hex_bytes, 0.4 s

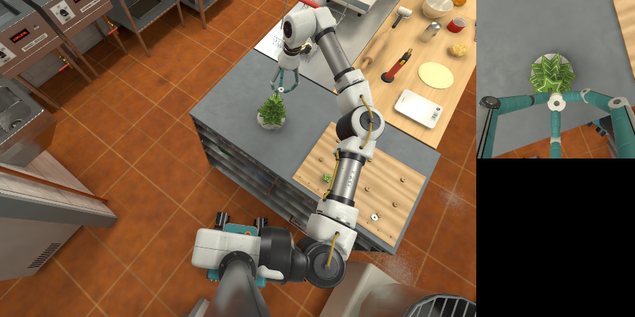R 183 763 616, 0 100 0, 0 0 -100, 21, tips 0 -17 199, 16 9 199, -14 8 200. Base. Camera 1024, 0 93 36, 100 0 0

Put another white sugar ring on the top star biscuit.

7CD7C283F800800800F5E800800800800800800800800800800800800
